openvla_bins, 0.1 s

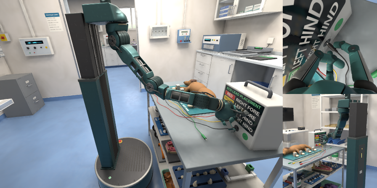R 477 166 673, 59 74 33, -81 54 23, 30, tips 0 29 106, 18 10 153, -18 10 153. Base. Camera 518, -5 -91 -42

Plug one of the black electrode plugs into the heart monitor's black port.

124 131 127 129 129 130 51 128 128 128 128 128 128 128 128 128 128 128 128
